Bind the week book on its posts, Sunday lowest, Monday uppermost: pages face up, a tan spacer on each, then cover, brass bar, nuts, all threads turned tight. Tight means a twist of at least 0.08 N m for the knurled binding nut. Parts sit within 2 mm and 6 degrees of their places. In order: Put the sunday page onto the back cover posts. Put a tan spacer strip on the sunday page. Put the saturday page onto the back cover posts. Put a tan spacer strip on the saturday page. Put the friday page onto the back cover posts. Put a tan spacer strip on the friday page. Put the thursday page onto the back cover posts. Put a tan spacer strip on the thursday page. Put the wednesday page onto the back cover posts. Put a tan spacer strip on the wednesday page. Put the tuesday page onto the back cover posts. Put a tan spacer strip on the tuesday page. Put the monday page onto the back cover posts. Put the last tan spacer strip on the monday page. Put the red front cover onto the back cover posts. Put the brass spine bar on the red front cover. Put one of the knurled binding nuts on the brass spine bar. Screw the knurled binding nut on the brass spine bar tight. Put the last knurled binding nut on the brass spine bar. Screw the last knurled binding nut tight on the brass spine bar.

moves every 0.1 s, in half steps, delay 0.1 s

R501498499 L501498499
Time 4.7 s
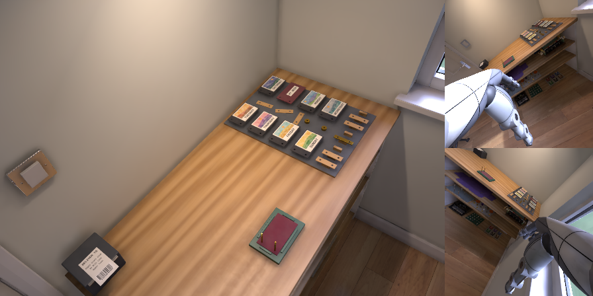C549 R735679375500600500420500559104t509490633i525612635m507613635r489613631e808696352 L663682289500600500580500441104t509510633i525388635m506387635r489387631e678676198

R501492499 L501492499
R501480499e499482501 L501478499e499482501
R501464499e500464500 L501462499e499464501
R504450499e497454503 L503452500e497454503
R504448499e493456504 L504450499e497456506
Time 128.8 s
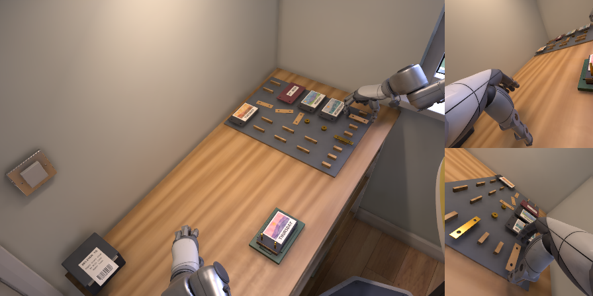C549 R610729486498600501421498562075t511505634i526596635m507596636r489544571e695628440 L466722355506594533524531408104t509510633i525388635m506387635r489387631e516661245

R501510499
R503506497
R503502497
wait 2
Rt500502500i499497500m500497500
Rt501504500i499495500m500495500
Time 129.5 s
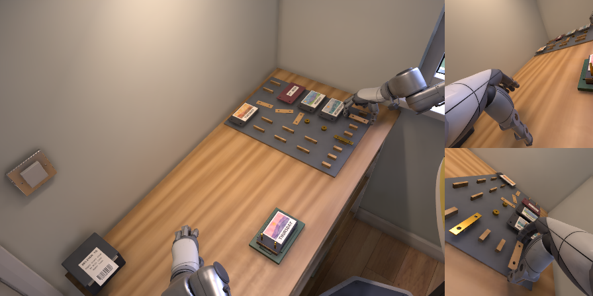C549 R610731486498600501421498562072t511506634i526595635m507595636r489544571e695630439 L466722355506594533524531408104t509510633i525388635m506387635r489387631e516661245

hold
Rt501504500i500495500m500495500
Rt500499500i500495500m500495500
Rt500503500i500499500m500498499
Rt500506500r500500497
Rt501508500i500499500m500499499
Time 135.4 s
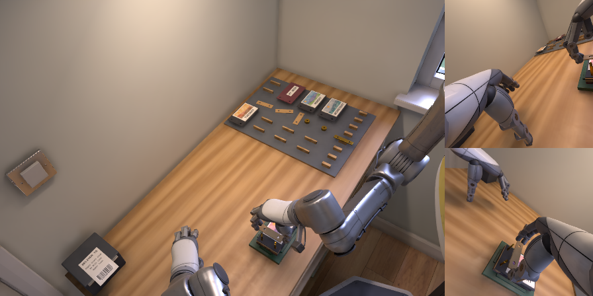C549 R517717366498600501420498560067t512508634i526591635m507592635r489545565e608689400 L466722354506594533524531408104t509510633i525388635m506387635r489387631e516661244

R500500497
R496500493
R493500490
R493502490
R496502493
R499502496
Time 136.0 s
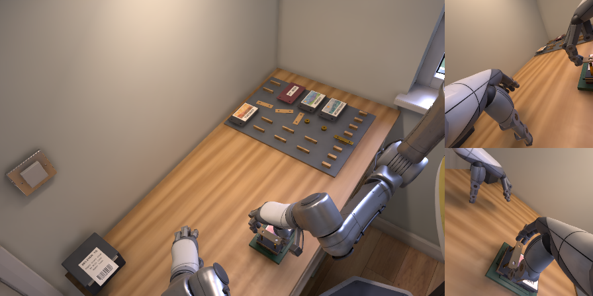C549 R515718364498600501420498560067t512508634i526591635m507592635r489545565e606689398 L466722354506594533524531408104t509510633i525388635m506387635r489387631e516661244

R501502499
R503504500
R500502500
R500500500
R501500501
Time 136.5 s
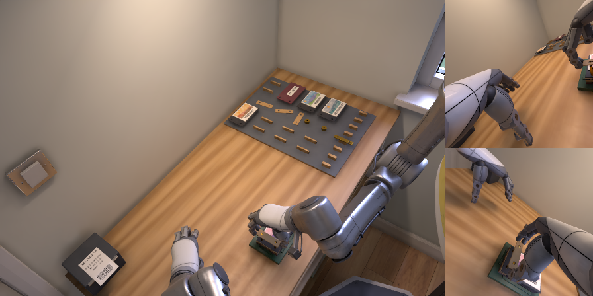C549 R515719364498600501420498560067t512508634i526591635m507592635r489545565e606689397 L466722354506594533524531408104t509510633i525388635m506387635r489387631e516661244

R504500504
R506500503
R506500500
R503502500
R500502500
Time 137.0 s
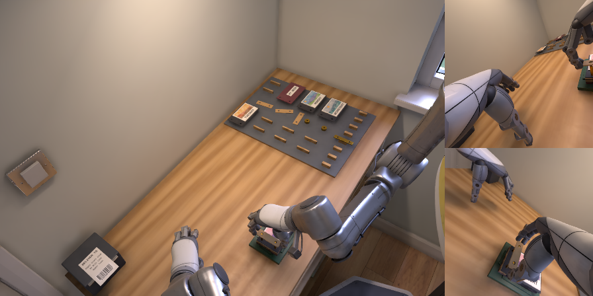C549 R515720364498600501420498560067t512508634i526591635m507592635r489545565e607690398 L466722354506594533524531408104t509510633i525388635m506387635r489387631e516661244

hold
hold
hold
R501500499
hold
R501500501
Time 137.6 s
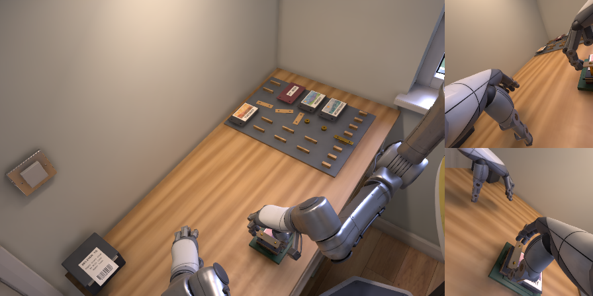C549 R515720363498600501420498560067t512508634i526591635m507592635r489545565e606690397 L466722354506594533524531408104t509510633i525388635m506387635r489387631e516661244

R501500504
R504502502
R506502500
hold
R501500501
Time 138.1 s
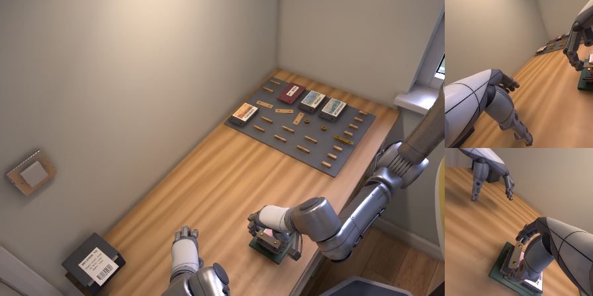C549 R515721364498600501420498560067t512508634i526591635m507592635r489545565e607690397 L466722354506594533524531408104t509510633i525388635m506387635r489387631e516661244

R501502501
R501502501
R501502501
R503502500
R503502500
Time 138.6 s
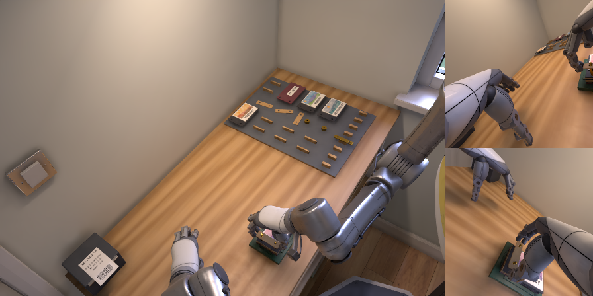C549 R515722363498600501420498560067t512508634i526591635m507592635r489545565e607690397 L466722354506594533524531408104t509510633i525388635m506387635r489387631e516661244

R503504500e496498507
R501510501
R501516501
R503518500
R504516502
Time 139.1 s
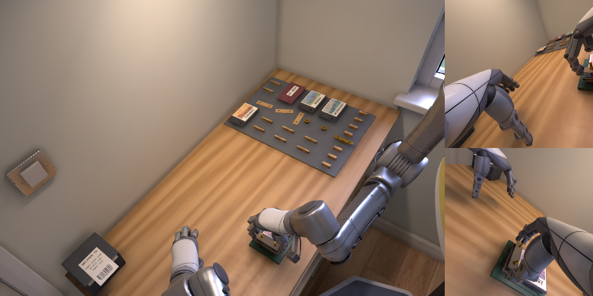C549 R515726364498600501420498560067t512508634i526591635m507592635r489545565e607689398 L466722354506594533524531408104t509510633i525388635m506387635r489387631e516661244

R504512502
R503510500
hold
hold
hold
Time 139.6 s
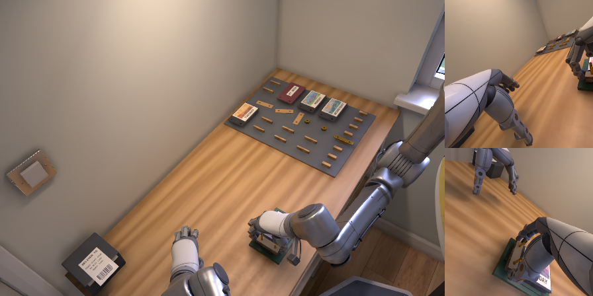C549 R515727363498600501420498560067t512508634i526591635m507591635r489545565e608690398 L466722354506594533524531408104t509510633i525388635m506387635r489387631e516661244

R501498501t500503500i500499500m500499500
R501496501t500500499i500501500m500500501
Rt500499500m500501500
R503494500i500501500
R503488500t500499500i500501500m500501499
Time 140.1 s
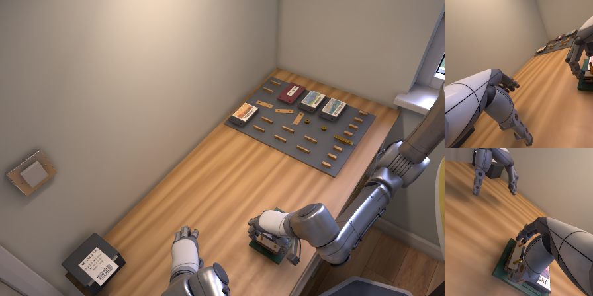C549 R515726363498600501420498560069t511507634i526593635m507593635r489545565e608690398 L466722354506594533524531408104t509510633i525388635m506387635r489387631e516661244

R501482501t500499500i500502500m500502500
R501472501t500497500i500503500m500503500
R504462504t500498500i500503500m500503500r500499502
R507448519t500499500r500499504e490498515
R510442540r500499505
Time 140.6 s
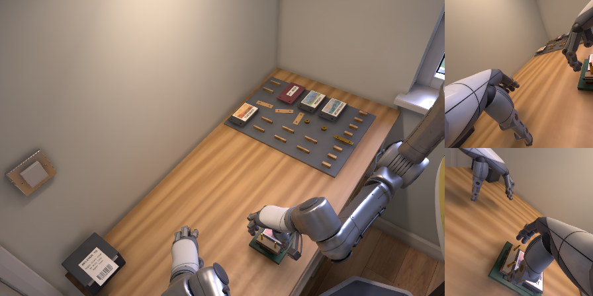C549 R516718365498600501420498560075t511505634i526596636m507596635r489544567e607689399 L466722354506594533524531408104t509510633i525388635m506387635r489387631e516661244

R515464571
R520490594r500500502
R521502604e540486575
R523502605r500500501e540482578
R523502605e543478572
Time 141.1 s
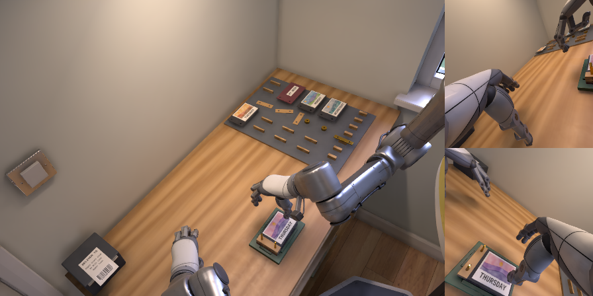C549 R520714389498600501420498560075t511505634i526596635m507596635r489544571e615687416 L466722354506594533524531408104t509510633i525388635m506387635r489387631e516661244

R523504605e545476568
R524502604e546472566
R527502601e549468564
R531502600e552464561
R537504600e555460558
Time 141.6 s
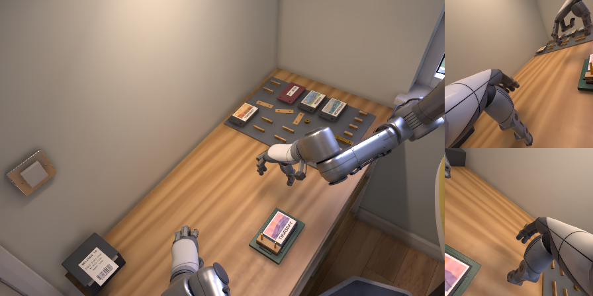C549 R528715420498600501420498560075t511505634i526596635m507596635r489544571e630678434 L466722354506594533524531408104t509510633i525388635m506387635r489387631e516661244

R541502596501502501500e558456555
R545502595
R550504593
R553504591
R558502588e561444539
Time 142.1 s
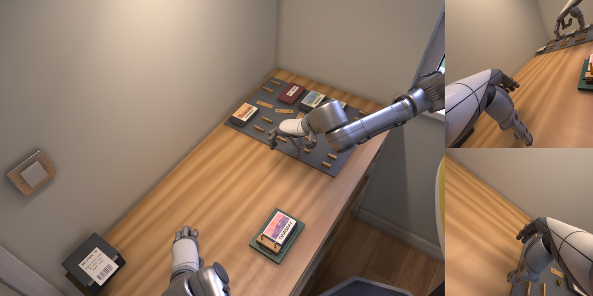C549 R539716443498600501421498561075t511505634i526596635m507596635r489544571e647665446 L466722354506594533524531408104t509510633i525388635m506387635r489387631e516661244

R561502585e561440536
R564502582e561440527
R567502580e559440521
R571504578e558440517
R573504577e553440513
